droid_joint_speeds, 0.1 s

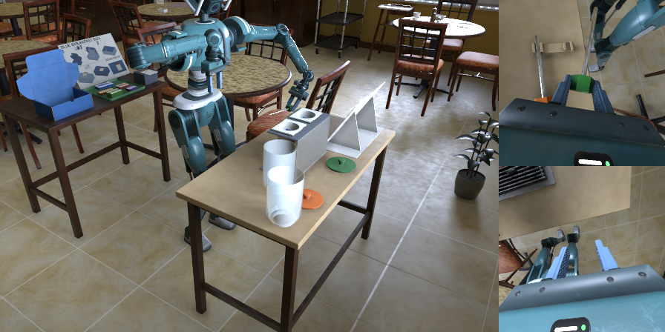R joints 123 71 -101 127 -69 99 -125, 329 -278 391, 0 1 -100, 4 -100 -1, 49. L joints 68 77 -112 85 -48 61 56, 311 390 72, -17 -59 -79, -96 28 0, 39. Torso joints 467. Base. Camera 1453 -1542 1009, -51 69 -51, 80 60 1

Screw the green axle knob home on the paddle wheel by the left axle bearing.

[0.00, 0.00, 0.00, 0.00, 0.00, 0.00, 0.00, 0.55, 0.26, -0.33, 0.06, 0.33, -0.74, 0.65, -0.27, 0.73, 0.000, 0.000, 0.000, 0.00]
